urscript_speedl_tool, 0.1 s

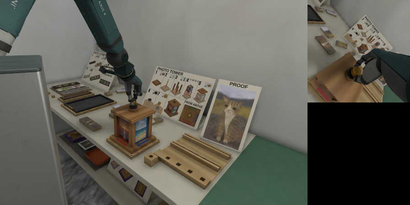R -73 326 774, 0 100 -2, 53 2 85, 11, tips 6 28 124, 23 63 125, 6 45 69. Base. Camera 535, 2 39 92, 100 -5 0

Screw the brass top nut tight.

speedl(in_tool([0.000, 0.000, 0.000, 0.00, 0.00, 0.00]), a=5)
rq_move(255)
set_thumb([0.012, 0.004, -0.001])
set_index([-0.017, 0.002, 0.000])
set_middle([0.000, 0.000, 0.000])
set_base([0.000, 0.000, 0.00])
